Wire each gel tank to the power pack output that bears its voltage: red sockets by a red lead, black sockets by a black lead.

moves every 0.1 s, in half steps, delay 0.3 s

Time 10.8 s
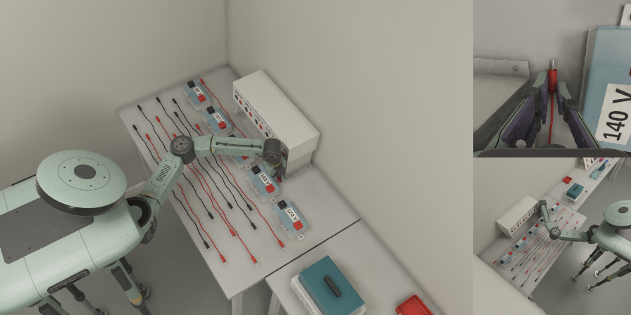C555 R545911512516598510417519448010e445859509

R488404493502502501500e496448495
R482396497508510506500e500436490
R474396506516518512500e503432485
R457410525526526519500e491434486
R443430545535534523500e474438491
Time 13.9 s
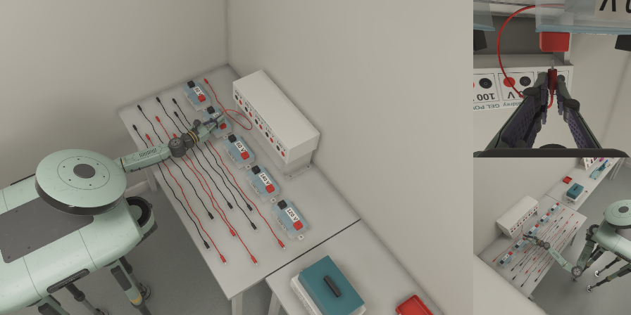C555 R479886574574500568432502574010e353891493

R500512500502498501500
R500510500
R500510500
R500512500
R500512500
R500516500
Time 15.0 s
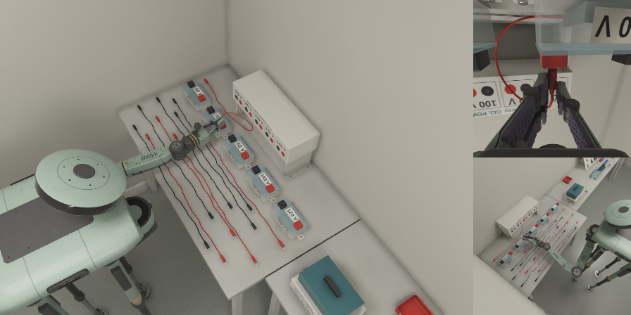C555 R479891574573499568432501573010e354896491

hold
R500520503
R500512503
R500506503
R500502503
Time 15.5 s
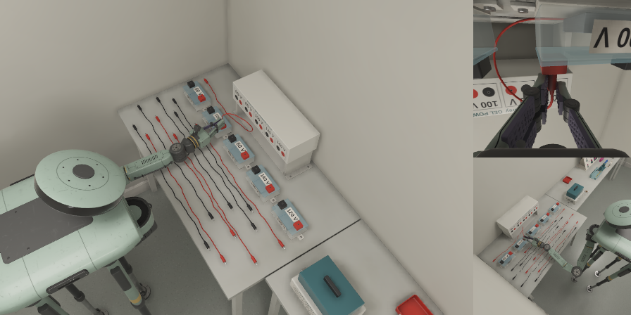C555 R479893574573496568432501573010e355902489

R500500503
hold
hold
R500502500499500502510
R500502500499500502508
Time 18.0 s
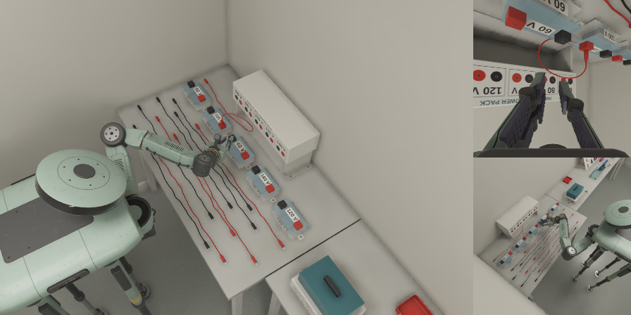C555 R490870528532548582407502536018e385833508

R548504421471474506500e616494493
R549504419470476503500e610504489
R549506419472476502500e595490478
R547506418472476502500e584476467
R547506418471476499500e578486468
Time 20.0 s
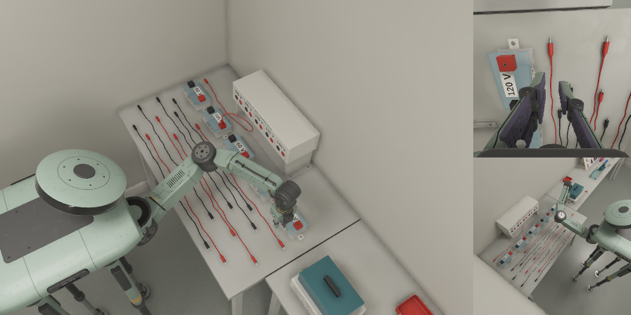C555 R542881437498600503414499450018e472839487

hold
hold
R500528500e495508506
R502558501500498500500e499524509
R502574501e501534508
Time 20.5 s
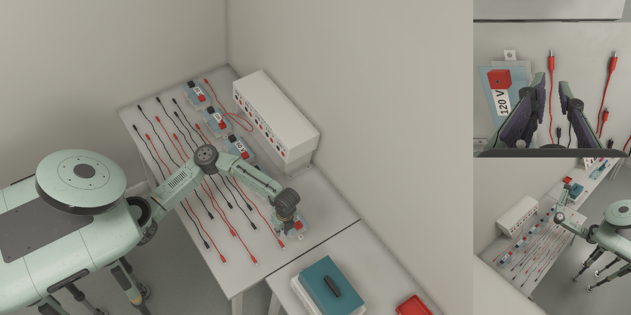C555 R544890435500600500415500448018e473844488

R500572500e497536510
R500560500498500499500e500530507
R500544500
R500530500
R500522500
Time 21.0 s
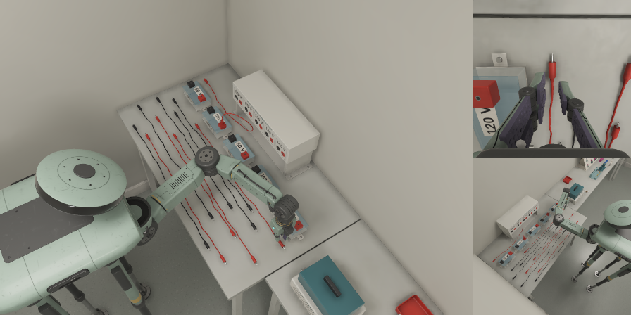C555 R544904435500600500415500447018e473850490

R500512500
R500504500
hold
R500498500500500500481
hold
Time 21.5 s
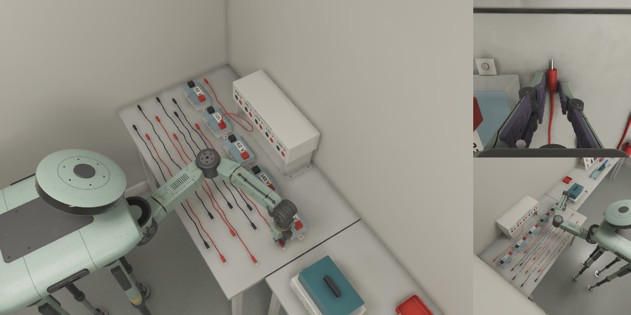C555 R544912435500600500415500447018e473855490

hold
hold
hold
hold
hold
hold
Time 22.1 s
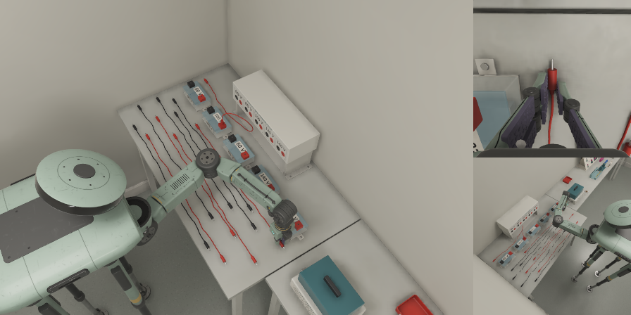C555 R544912435500600500415500447011e473855490

R496474509
R489446519500504500500
R480420527500520500500e479460512
R475408534500538500500e471456516
R465406548502554501500e461460523
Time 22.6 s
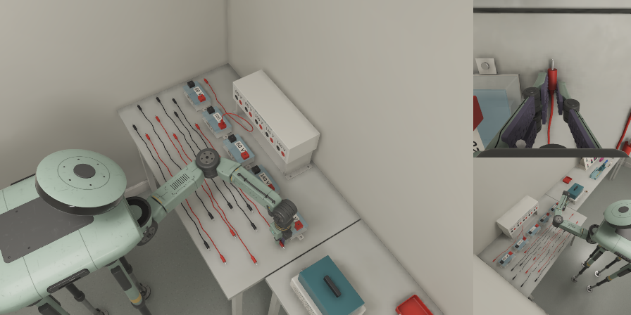C555 R544910435500600500415500447010e472854491

R453420557502562501500e450470531
R443438568499566502500e434470539
R435456572502564501500e423470541
R431472578516558499500e420468535
R428480581532550496500e419468530
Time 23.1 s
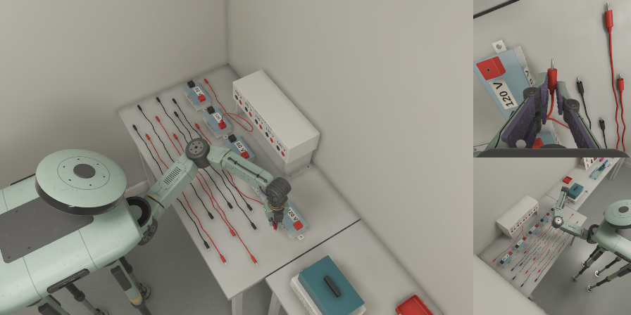C555 R536887446501600500402501482010e462844497

R429482584544540490500e414468526
R428482586553536485500e400468526
R430484583554532480500e387474522
R434484583552532476500e373486518
R445482589550532472500
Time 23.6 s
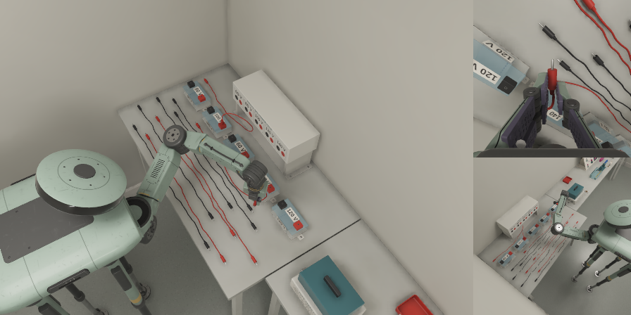C555 R517879468507598519405501532010e440836507

R460480595547530470500
R477482602541528471500
R491484607536526472500e365560495
R487488609534526470500e359580483
R479490606532526466500e355600468
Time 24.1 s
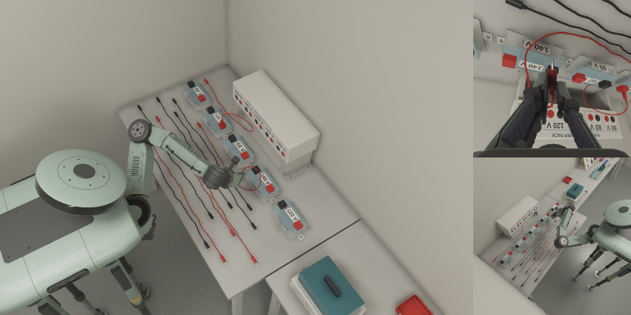C555 R502874492541574554419501559010e405836513

R487498602531528461500e367626458
R501508590532530459500
R517520562532528456500
R527532534527528456500
R531548522518522466500
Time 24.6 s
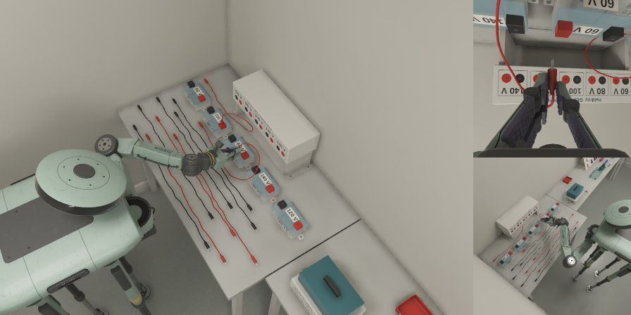C555 R499871520572539558437501578010e368859507

R528558523511514478500
R517554517504506491500
R508542506e507542480
R502524501
hold
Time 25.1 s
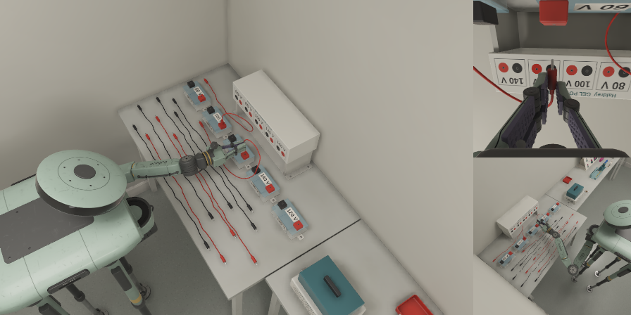C555 R505880531589501545455501589010e362898497

R500502500
hold
hold
hold
R500506500
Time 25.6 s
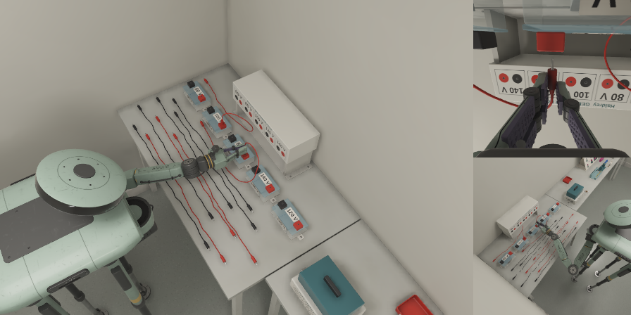C555 R506886532590500544456501590010e363904494

R501510498
R500512500
R500510500
R500510500
R500512500
R500512500
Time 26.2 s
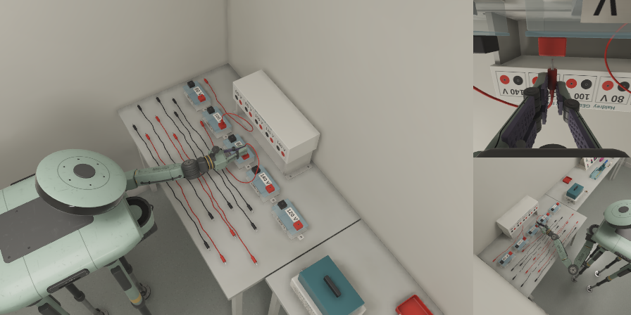C555 R506888532590500544456501590010e363905493

R500514500
R500524500498500499500
R502532501
R502532501
R502530501
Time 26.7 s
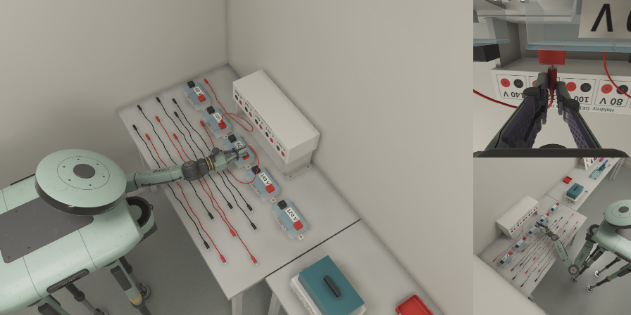C555 R506890532590499544456501590010e363908492

R502528501496500505500
hold
R502518501
R502510501
R502504501
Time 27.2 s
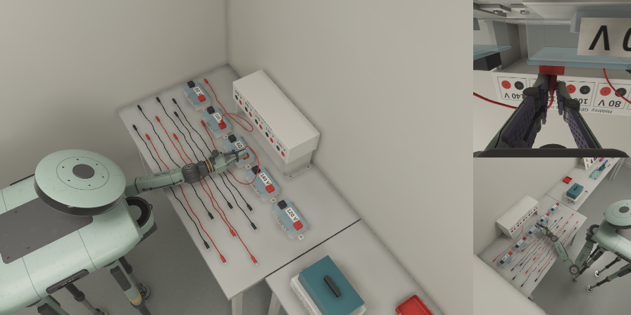C555 R505893531590496544456501590010e363913488

R502498501
hold
R500498500
R500498500
hold
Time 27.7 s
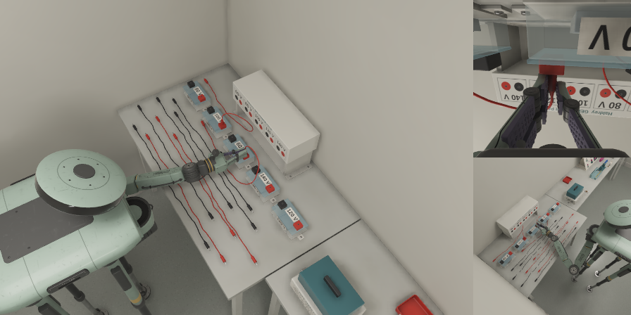C555 R506893532590499544456502590010e363910490

R500498500500500500510
R500498500500500500508
hold
hold
R497498498
